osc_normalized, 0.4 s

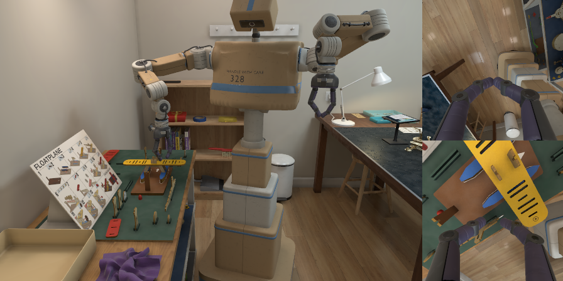R 344 -340 142, 0 0 -100, -93 37 0, 23, tips 0 -20 146, 0 20 147. L 347 321 392, 0 0 -100, 0 -100 0, 0, tips 0 9 145, 0 -5 146. Base. Camera 1557 321 667, -90 -32 -31, -33 94 -1

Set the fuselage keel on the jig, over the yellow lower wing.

[0.328, 0.252, -0.113, 0.000, -0.003, -0.789, 0.69, 0.000, -0.001, 0.001, 0.000, 0.005, 0.002, 0.000, 0.000, 0.000, 0.000, 0.000, 0.000, 1.00, 0.000, 0.000, 0.000, 0.000, 0.000, 0.000, 0.000, 0.000, 0.000]
